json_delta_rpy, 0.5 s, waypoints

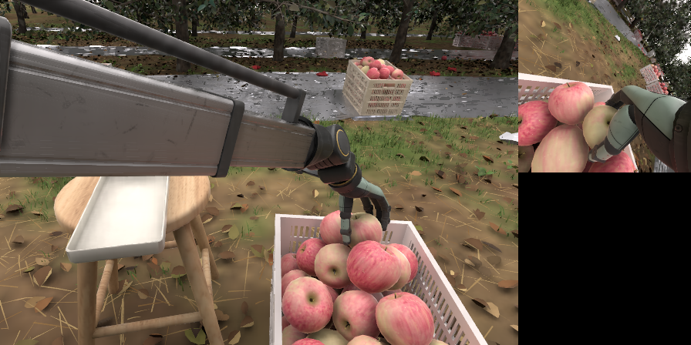R 439 -655 360, -29 -10 -95, 45 -89 -4, 78, tips 15 0 125, 21 93 126, 4 94 126, -13 90 122. Camera -25 -320 777, 86 -20 -48, -21 -98 3

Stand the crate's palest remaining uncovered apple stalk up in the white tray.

{"arm": {"position": {"x": 0.2, "y": 0.2, "z": 41.0}, "grip": 0.65, "thumb": {"thumb_x": 0.8, "thumb_y": 19.4, "thumb_z": 0.8}, "index": {"index_x": -0.9, "index_y": -13.0, "index_z": 0.0}, "middle": {"middle_x": 0.0, "middle_y": -7.5, "middle_z": -1.0}, "ring": {"ring_x": 0.0, "ring_y": -0.5, "ring_z": 0.0}}}
